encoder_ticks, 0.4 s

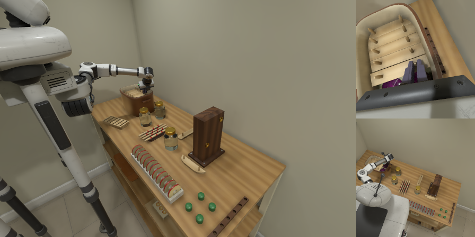R joints -64 99 101 96 117 91 -109, 783 282 950, 14 58 -80, 97 -26 -1, 9. Torso joints 666. Base. Camera 73 -778 1456, 61 60 -53, 68 -73 -4
1322,3174,3193,3142,3377,3078,807,9,666,0,0,2048

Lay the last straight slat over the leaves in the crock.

1323,3167,3200,3137,3384,3071,807,24,666,0,0,2048
